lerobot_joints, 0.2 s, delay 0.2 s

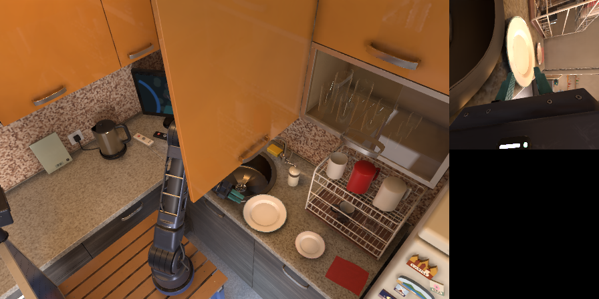R joints -25 31 3 136 -79 74 76, 631 -59 62, 32 -88 -34, 11 -32 94, 40. Camera -116 -770 1555, 46 50 -73, 71 -71 -4
{"j1.pos": -24.6, "j2.pos": 30.7, "j3.pos": 3.3, "j4.pos": 136.0, "j5.pos": -78.7, "j6.pos": 74.2, "j7.pos": 76.5, "grip.pos": 36}

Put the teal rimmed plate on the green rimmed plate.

{"j1.pos": -22.6, "j2.pos": 33.9, "j3.pos": 1.3, "j4.pos": 136.0, "j5.pos": -83.0, "j6.pos": 72.0, "j7.pos": 79.4, "grip.pos": 36}
